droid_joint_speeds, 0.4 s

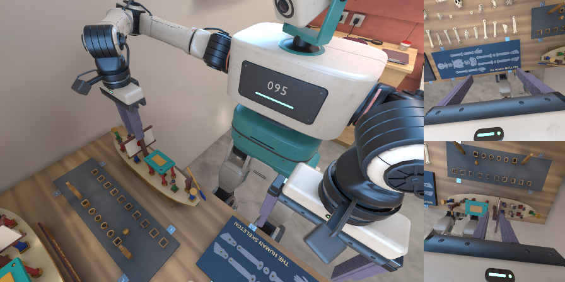R joints 123 71 -108 121 -74 95 50, 362 -310 223, 0 1 -100, 0 -100 -1, 31. L joints 106 48 -82 117 -71 103 -108, 370 189 266, 0 0 -100, 0 -100 0, 128. Torso joints 330. Base. Camera 560 134 644, -55 -42 -72, -63 78 3

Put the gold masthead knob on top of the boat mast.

[-0.39, -0.69, -0.10, -0.58, -0.13, -0.46, 0.04, 0.76, 0.00, 0.00, 0.00, 0.00, 0.00, 0.00, 0.00, 0.00, 0.000, 0.000, 0.000, 0.000]
